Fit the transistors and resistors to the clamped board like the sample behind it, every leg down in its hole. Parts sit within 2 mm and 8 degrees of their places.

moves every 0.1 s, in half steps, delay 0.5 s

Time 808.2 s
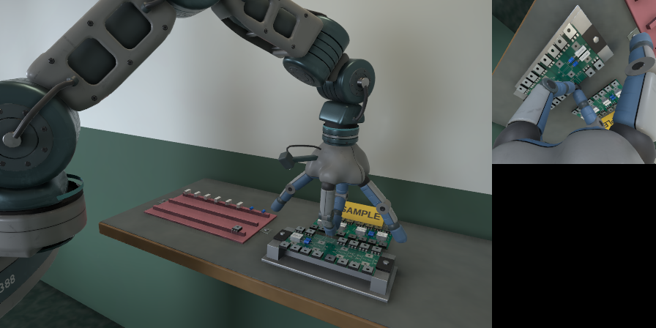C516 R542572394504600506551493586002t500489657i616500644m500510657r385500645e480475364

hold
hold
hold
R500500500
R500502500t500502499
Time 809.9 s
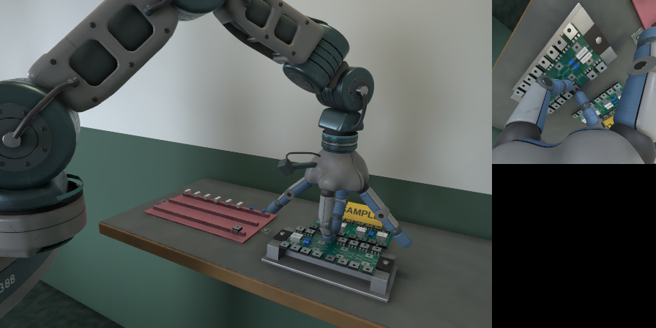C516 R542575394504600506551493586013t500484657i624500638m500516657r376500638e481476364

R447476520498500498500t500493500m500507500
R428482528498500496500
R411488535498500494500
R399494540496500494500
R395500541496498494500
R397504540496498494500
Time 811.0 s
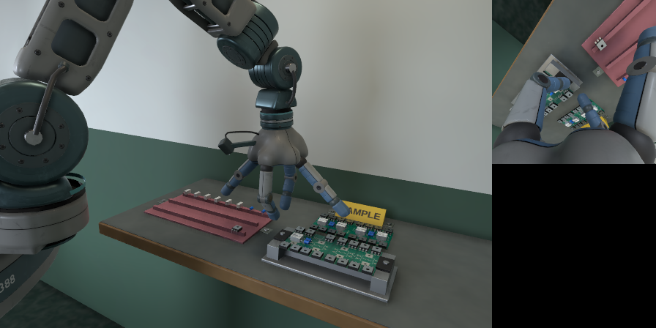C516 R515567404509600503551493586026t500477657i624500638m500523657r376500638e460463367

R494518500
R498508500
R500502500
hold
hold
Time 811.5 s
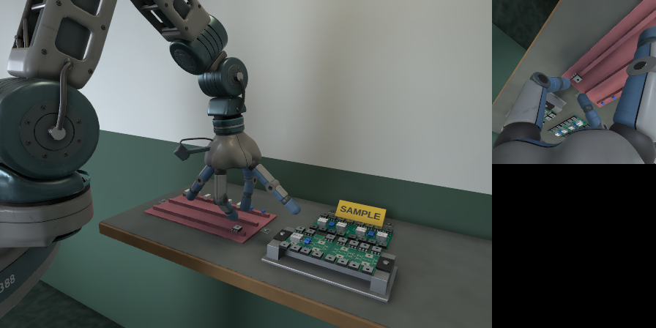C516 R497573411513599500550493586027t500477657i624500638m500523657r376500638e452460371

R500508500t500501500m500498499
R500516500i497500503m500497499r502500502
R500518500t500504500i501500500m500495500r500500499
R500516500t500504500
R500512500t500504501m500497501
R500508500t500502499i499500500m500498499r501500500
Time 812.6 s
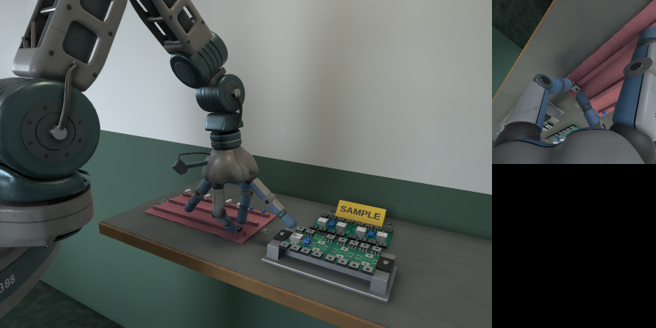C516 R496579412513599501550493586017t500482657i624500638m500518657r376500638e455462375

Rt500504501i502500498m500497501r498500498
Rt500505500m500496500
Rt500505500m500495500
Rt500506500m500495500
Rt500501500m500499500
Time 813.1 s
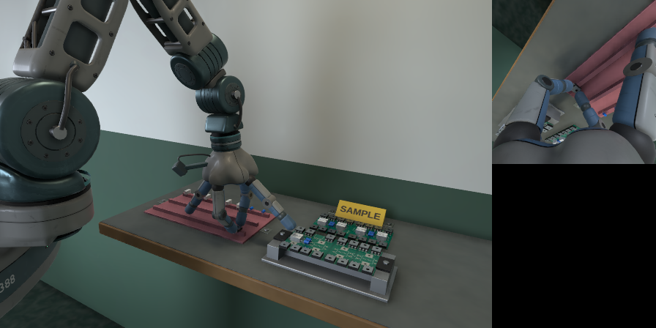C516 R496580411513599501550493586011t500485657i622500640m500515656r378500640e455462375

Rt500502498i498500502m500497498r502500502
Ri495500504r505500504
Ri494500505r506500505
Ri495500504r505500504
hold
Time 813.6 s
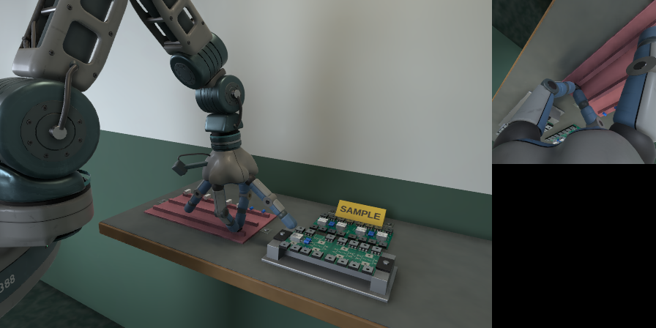C516 R496579411513599501550493586002t500490658i624500638m500510658r376500638e455462375

Ri498500502r502500502
hold
R500500500
R500498500
R500496500
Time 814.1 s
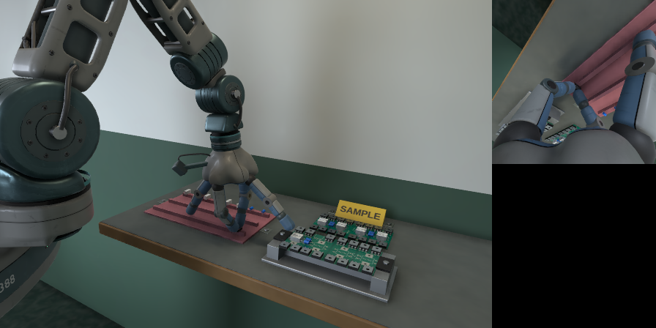C516 R496580411513599501550493586002t500490658i618500643m500511657r382500643e455462375

R502490500
R502482498
R508470495
R517460493
R539458487
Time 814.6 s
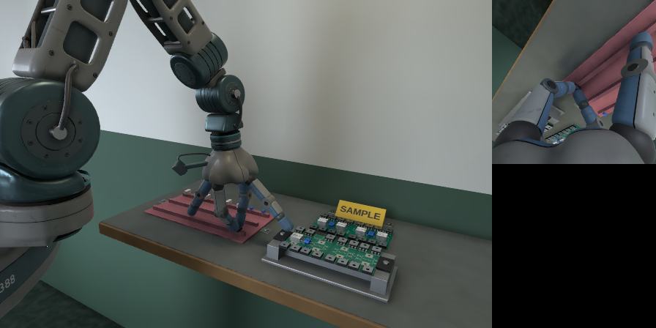C516 R496579411513599501550493586002t500490658i617500644m500511658r383500644e455462375

R559464479
R578476472
R588486469
R594494466
R592500467
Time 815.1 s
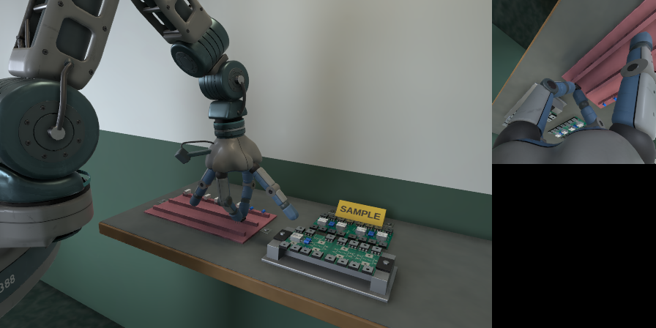C516 R499572410513599501550493586002t500490658i617500644m500511658r383500644e453460371

R582504469
R568508474
R553510482
R539514487
R521514492
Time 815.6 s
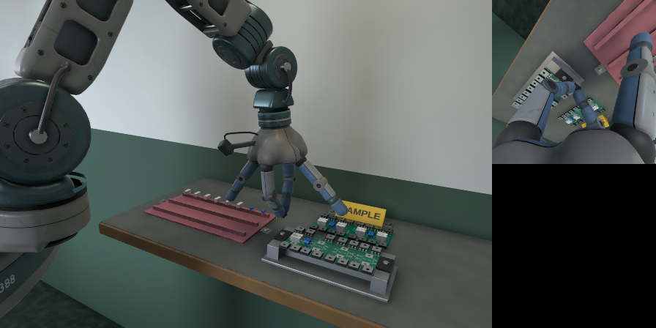C516 R521567402513599501550493586002t500490658i617500644m500511658r383500644e461463368

R508514497
hold
hold
hold
hold
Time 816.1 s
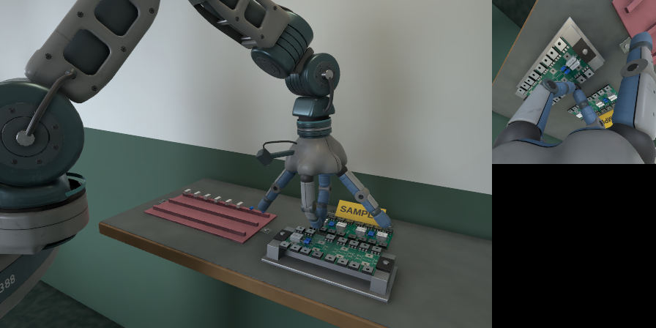C516 R536570397513599500550493586002t500490658i617500644m500511658r383500644e472469368

R500506500
R500510500
R500510500
R500506500
R498506500
R500506500
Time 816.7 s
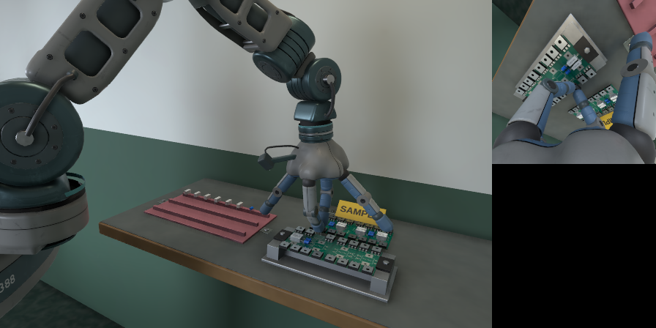C516 R536572397513599501550493586002t500490658i617500644m500511658r383500644e473470368

hold
hold
hold
R498502500
R500504500
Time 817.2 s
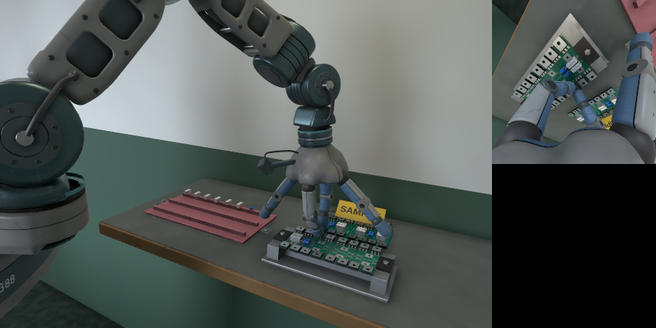C516 R536574397513599501550493586002t500490658i617500644m500511658r383500644e474471368

Rt500501499i502500498m500499499r498500498
Rt500497500i505500496m500503500r495500496
Rt500494500i507500494m500505500r493500494
hold
hold
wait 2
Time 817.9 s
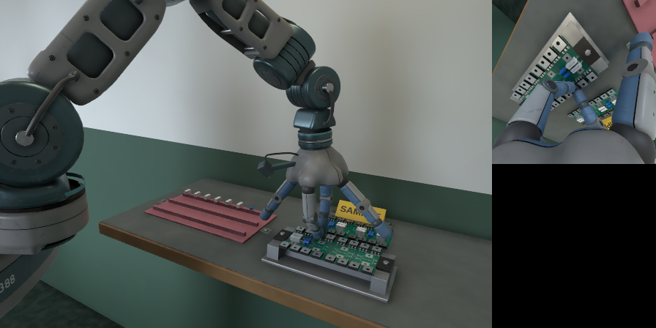C516 R537575397513599501550493586002t500490657i617500644m500511658r383500644e474471368

hold
R498492500
R496484500
R489476511
R478470522t500494500m500506500
R461474539498500502500m500507500
R446482552t500495500
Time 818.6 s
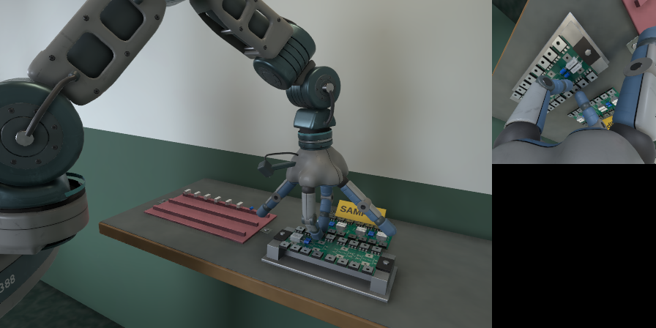C516 R536575397513599501550493586013t500484657i624500638m500516658r376500638e474471368

R433490568500500504500e472490524
R424496574500500506500e472494528
R422498577500500506500
R420500581498500506500
R420500581499500508500
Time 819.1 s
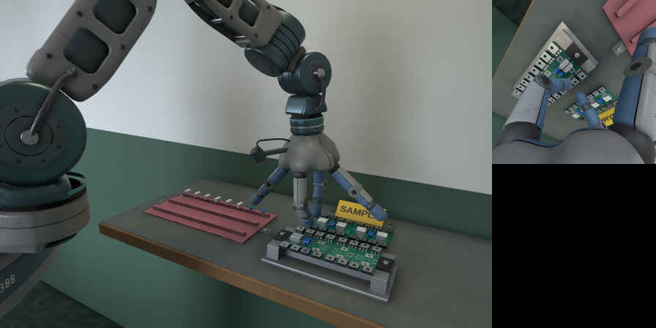C516 R532569401513599500550493586021t500480657i624500638m500520658r376500638e469468369

R422500579501500508500
R422500579500500506500
R420500579500500506500
R422500579500500506500
R426502574500500506500
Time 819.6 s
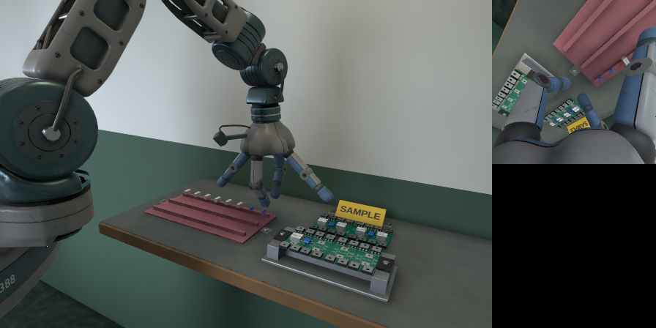C516 R512567421509600500551496586026t500478657i624500638m500522658r376500638e461466378

R433508566
R442514557500500504500
R459522541
R474528526
R487524513502498502500
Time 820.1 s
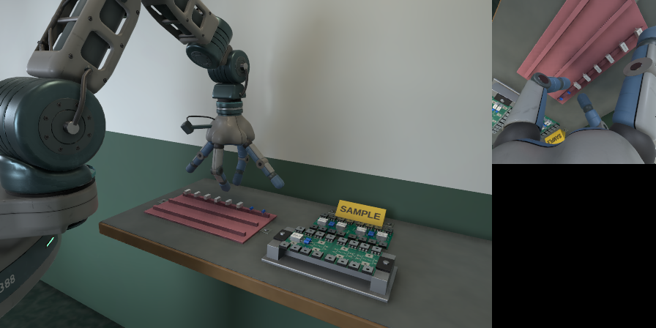C516 R491567442503600500551498586026t500478657i624500638m500522658r376500638e454466390

R494516504
R500508500
hold
hold
hold
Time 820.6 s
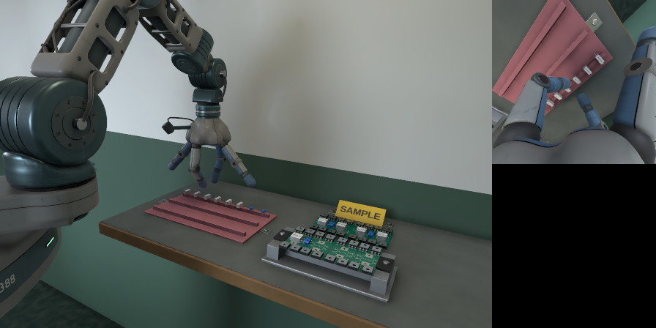C516 R477572456501600499552500586026t500478657i624500638m500522658r376500638e450469401

R500508498500502500500t500502499m500497499
R500516498i498500502r502500502
R502520500t500505500i500500499m500495500r500500499
R502516500
R500510500m500497501
R498506500t500501499i499500500m500497499r501500500
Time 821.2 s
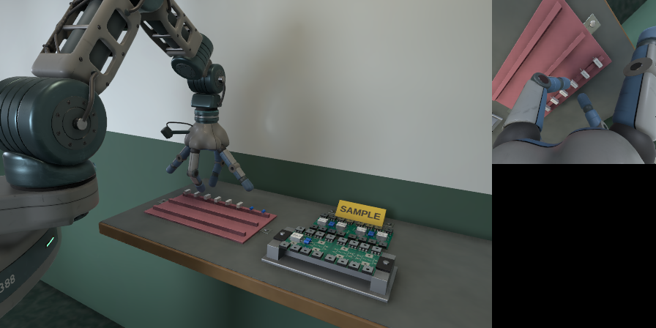C516 R476574457500600500551500586026t500478657i624500638m500522658r376500638e451470402

R500504500t500501500i500500499m500499500r500500499
hold
Ri501500499r499500499
Rt500504500m500495500
Rt500505500
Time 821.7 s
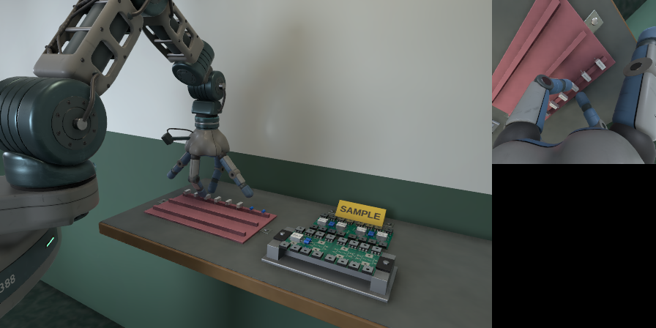C516 R477578456500600500552500586016t500483657i624500638m500518658r376500638e451471403

Rm500495500
Rt500505500m500495500
Rt500505500m500495500
Rt500505500m500494500
Rt500501499m500498498
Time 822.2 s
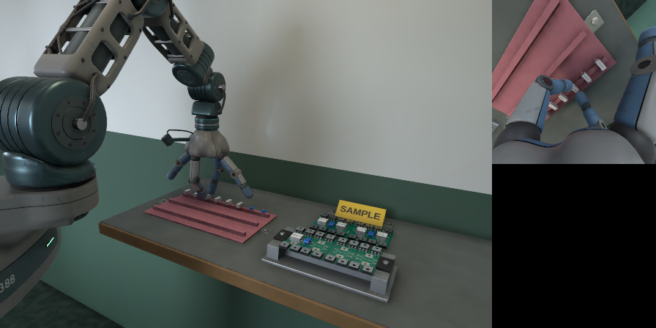C516 R477579456500600500552500586013t500484657i624500638m500516658r376500638e451472403

Ri499500502m500497497r501500502
Ri498500502r502500502
Ri496500504r504500504
Ri494500505m500497499r506500505
hold
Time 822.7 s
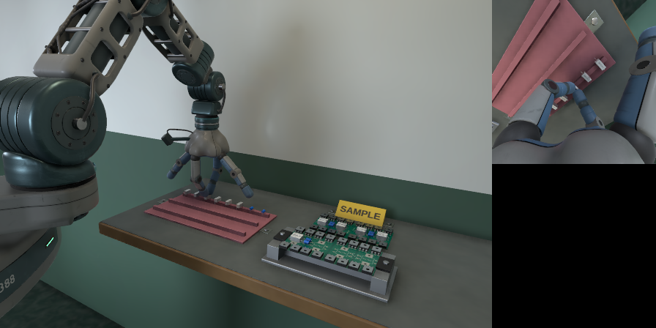C516 R477578456500600500552500586000t500491658i624500638m500510658r376500638e451471403

hold
R500500500i498500502r502500502
hold
R500498500
R500496500i501500499r499500499
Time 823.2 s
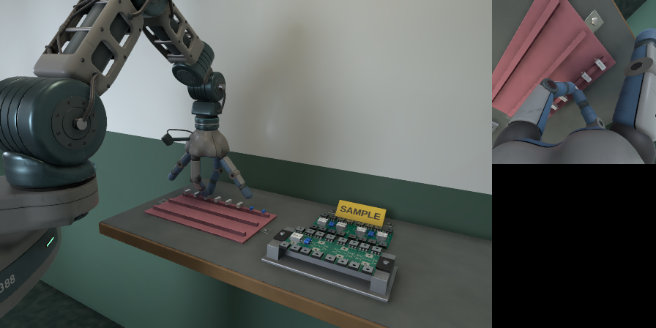C516 R477579456500600500552500586000t500490657i621500641m500510657r379500641e451471403

R500488498i503500498r497500498
R502478498
R509466489500506500500
R520458478500514500500
R537462457500524500500
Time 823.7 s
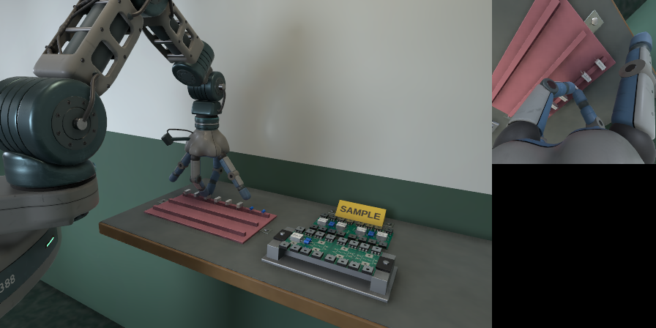C516 R477578456500600500552500586000t500490657i617500645m500510657r383500645e451471403

R551470442500532500500
R564482427500544500500
R571492416498556500500
R577498414498562500500
R577500414500566500500
